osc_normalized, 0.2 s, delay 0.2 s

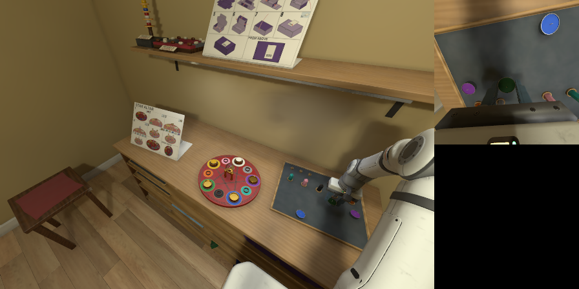R 605 -50 71, 1 0 -100, 0 100 0, 37. Base. Camera -6 197 743, 63 42 -65, 55 -83 0

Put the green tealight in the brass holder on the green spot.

[-0.107, 0.270, 0.046, 0.000, 0.000, 0.000, 0.40, 0.000, 0.000, 0.000]
